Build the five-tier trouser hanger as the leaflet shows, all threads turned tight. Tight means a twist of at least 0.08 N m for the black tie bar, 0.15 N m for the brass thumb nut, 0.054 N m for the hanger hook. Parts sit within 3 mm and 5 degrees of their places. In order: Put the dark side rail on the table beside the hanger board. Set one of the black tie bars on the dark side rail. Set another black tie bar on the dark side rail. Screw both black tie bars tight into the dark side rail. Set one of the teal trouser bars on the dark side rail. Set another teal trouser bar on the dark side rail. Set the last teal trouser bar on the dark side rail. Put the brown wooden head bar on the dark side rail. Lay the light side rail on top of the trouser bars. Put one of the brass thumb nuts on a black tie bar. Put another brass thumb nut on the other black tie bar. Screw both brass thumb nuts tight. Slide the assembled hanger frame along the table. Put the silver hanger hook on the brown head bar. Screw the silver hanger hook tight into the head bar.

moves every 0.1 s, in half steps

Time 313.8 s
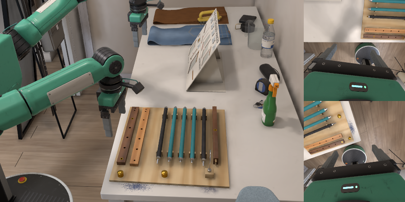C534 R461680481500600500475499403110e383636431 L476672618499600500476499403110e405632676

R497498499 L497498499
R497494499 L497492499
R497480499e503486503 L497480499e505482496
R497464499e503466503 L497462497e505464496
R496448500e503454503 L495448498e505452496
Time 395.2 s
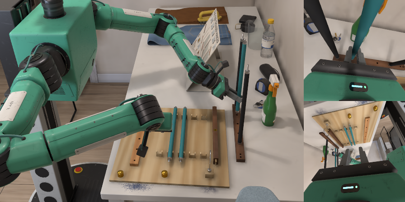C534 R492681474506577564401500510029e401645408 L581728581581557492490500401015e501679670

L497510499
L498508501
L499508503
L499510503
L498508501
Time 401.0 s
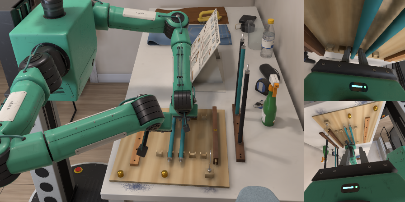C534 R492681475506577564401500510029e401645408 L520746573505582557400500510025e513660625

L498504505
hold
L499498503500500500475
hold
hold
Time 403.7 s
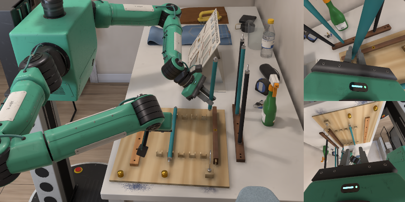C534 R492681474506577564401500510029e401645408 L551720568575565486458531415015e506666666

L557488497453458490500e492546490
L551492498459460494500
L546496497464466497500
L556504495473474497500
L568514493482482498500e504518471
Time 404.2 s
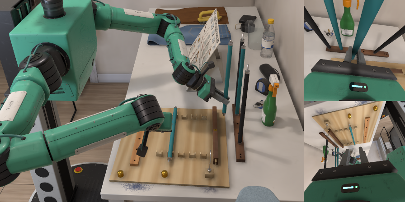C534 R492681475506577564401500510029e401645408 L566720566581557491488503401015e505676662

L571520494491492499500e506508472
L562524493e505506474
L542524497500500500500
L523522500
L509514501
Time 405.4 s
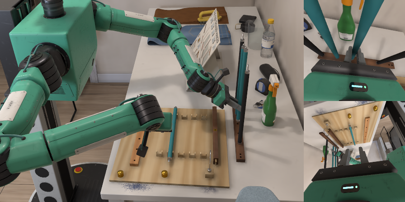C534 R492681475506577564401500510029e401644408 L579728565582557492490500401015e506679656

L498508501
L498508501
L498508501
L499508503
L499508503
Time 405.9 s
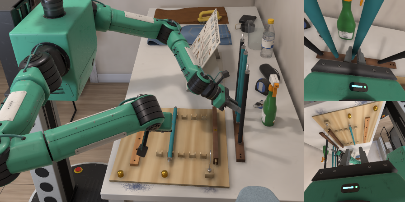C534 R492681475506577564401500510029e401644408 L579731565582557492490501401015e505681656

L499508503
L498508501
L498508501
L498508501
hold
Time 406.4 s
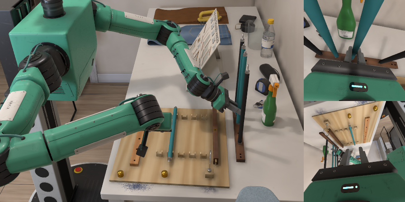C534 R492680475507577564401500510029e401644408 L579732565582557492490501400015e505682655

L499498503500500500500
hold
hold
hold
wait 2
L499500503500500500514
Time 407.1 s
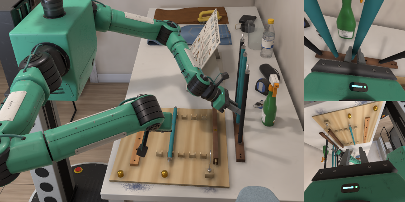C534 R492681475506577564401500510029e401644408 L579732565582557492490501401015e505682655

hold
L498498501
hold
L496496501
L484494504
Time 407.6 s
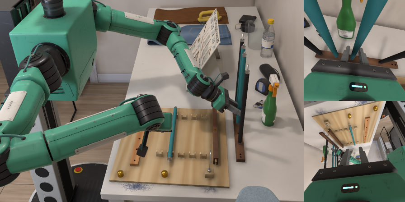C534 R492681474506577564401500510029e401644408 L579732565582557492490501401029e505682655

L468490506
L443486507501504504500
L424484508507508506500e497490525
L425490506516514513500e505474518
L437496503528522521500e511464506
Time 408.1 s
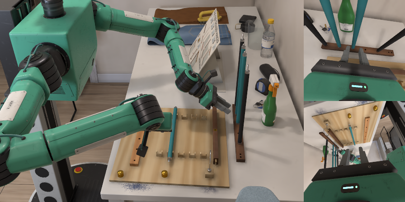C534 R492680475506577564401500510029e401644408 L564730566578561491484505401029e504680661

L442500499537532529500e515456501
L438504500540536532500e518452491
L434504502543538535500
L432502501544540537500
L430502501547540538500
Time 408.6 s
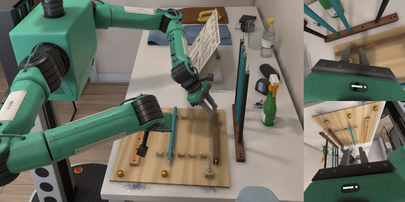C534 R492681475506577564401500510029e401644408 L548730566555583495450529418029e508668659

L429502504547540538500
L429506506547540538500
L432510507545540538500
L432514507545542538500
L432516507546542536500e511486435
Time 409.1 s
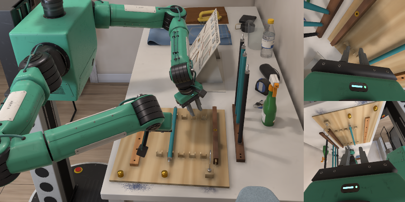C534 R492681475506577564401500510029e401644408 L531733567526595517415531457029e512662647

L432518507546540536500e509490430
L436516507543536535500
L443512507538534532500
L449510507534530527500e501498435
L458508508528526521500e501480437
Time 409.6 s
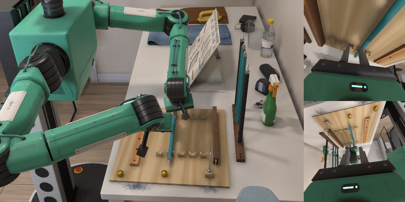C534 R492681474506577564401500510029e401644408 L515737568508588546401511496029e513660631

L467506504522520517500e501468442
L476504505516514513500e500474455
L482502505513510510500e498484468
Le499490481
hold
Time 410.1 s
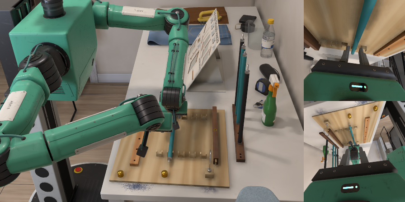C534 R492681474506577564401500510029e401644408 L509738568505582557400500509029e513654621

L498500501500500500500
hold
hold
L499498503
hold
hold
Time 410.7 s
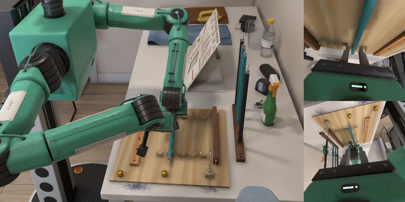C534 R492681475506577564401500510029e401644408 L509738568505582558400500509029e513654621

L498506511
L497516520497502499500
L499524524
L500526523
L499526520
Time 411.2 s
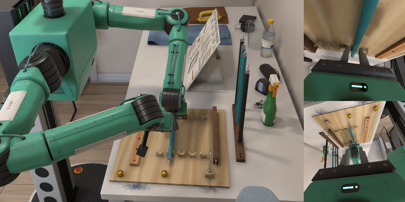C534 R492681475506577564401500510029e401644408 L510744573506582557401500510029e514656624

L500522517
L500512511
hold
hold
L499498503500500500471
hold
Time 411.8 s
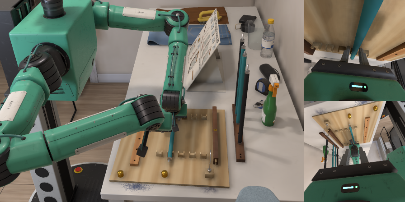C534 R492681474506577564401500510029e401644408 L510746575506582557401500510019e514658625

hold
hold
L498498501
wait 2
L499482503499500498500
L501466502497498497500
L504460499488498492500
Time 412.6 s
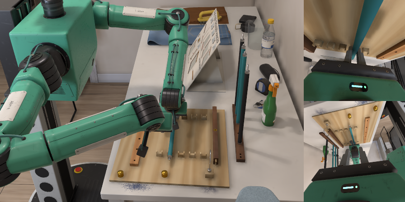C534 R492681474506577564401500510029e401644408 L510743575507582556400501510015e514656626

L505464496482498486500
L511468496472496479500
L516472492466494474500e502470549
L524472489460492468500
L528470485454490464500
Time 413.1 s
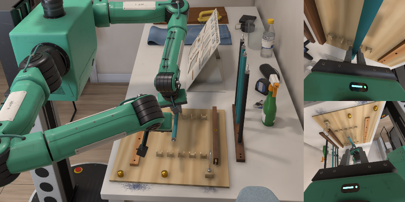C534 R492681475506577564401500510029e401644408 L514735572523591535403523502015e514649638

L536468482450486464500
L541468480448482465500
L545470478448476465500
L549472477448472466500
L553472475449470468500e491526533
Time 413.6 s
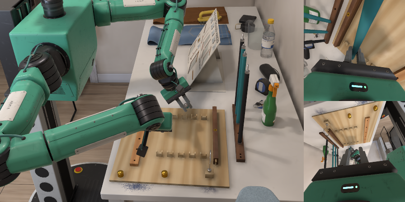C534 R492681475506577564401500510029e401644408 L525727567550587500418548468015e512650653

L554474475450468470500e493528526
L558474473449464475500
L561478474451462478500
L565480475452460480500
L567482474450458483500
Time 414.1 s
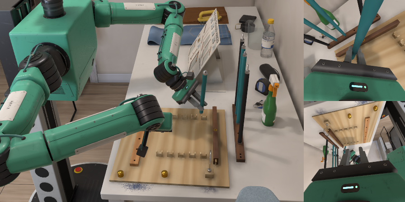C534 R492681475506577564401500510029e401644408 L541722559571569486447539425015e510661657

L568486471453456488500e497550475
L566490472456458491500e498542468
L561490474459460494500e497542465
L558494478464466497500e496538467
L564506482474474499500e498528467
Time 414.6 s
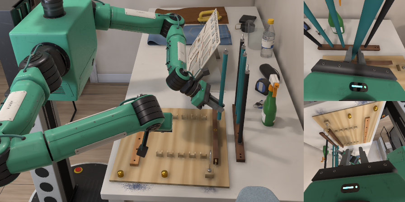C534 R492681474506577564401500510029e401644408 L559719552581558489481508402015e509672650

L571516485483482500500e500520466
L569522490491492499500e501516470
L564522493e501508476
L543524496
L525524499500500500500
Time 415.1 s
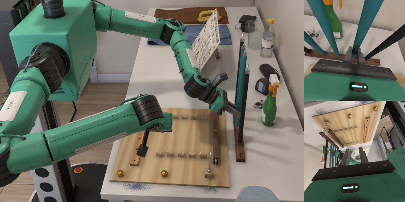C534 R492681474506577564401500510029e401644408 L576725549582557491489500401015e509676643

L509516501
hold
hold
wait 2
L499500503
L499506503
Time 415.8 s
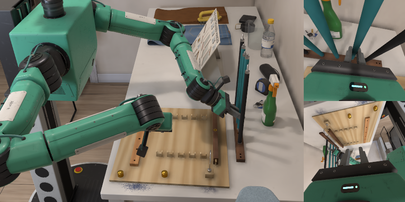C534 R492681474506577564401500510029e401644408 L577727549582557491490500401015e509677642

L499508503
L498508501
L500508500
L498508501
L499508503
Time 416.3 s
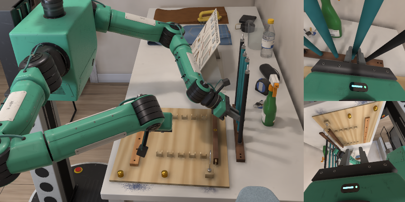C534 R492681474506577564401500510029e401644408 L577730549582557491490500401015e509679641

L499508503
L499512503
L501514502
L499510503
L499508503
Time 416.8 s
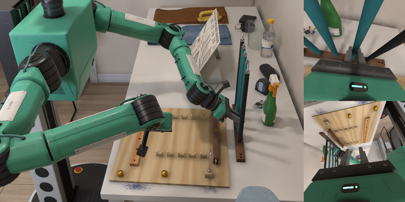C534 R492681475506577564401500510029e401644408 L577732549582557491490500401015e508680641

L499510503
L499498503
hold
hold
hold
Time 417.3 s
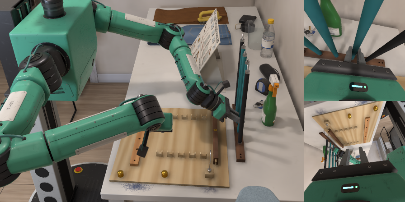C534 R492681474506577564401500510029e401644408 L577732549582557491490500401015e508680641

hold
hold
L499498503500500500514
hold
hold
L498498501
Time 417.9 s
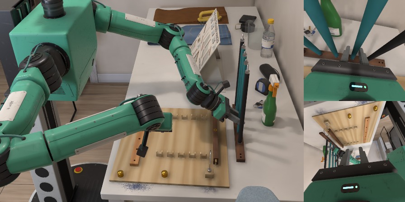C534 R492681475506577564401500510029e401644408 L577733549582557491490500401029e508680641

R500500506 L492496501
R509506518 L475492503
R518514536 L455486511500502500500
R529522553 L434476519503506503500e500490532
R539530567 L422466532508514505500e501474551
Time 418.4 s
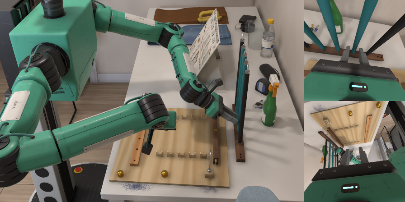C534 R496684481506577564401500510029e408644408 L569730551581558490488501401029e508680646

R548536580 L426454548515526511500e501452575
R552540589 L431448565522538519500e498432593
R556542594 L433440575528546521500e492412602
R558544595 L427434582530550523500
R556544594 L425432583530552523500
